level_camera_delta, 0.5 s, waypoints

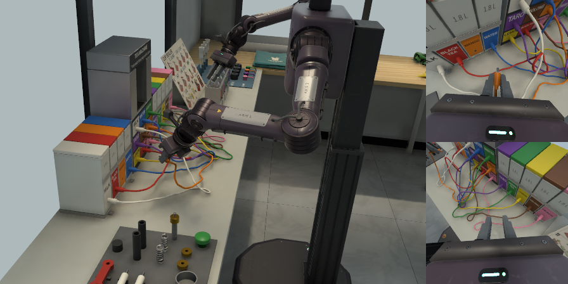R 24 606 1887, -51 74 -44, -66 0 75, 24. L -122 707 1322, -46 79 41, 67 0 75, 14. Base. Camera 1620, 2 44 90, 100 -5 0

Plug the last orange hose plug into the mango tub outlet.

R500500500 L420589504499434499486
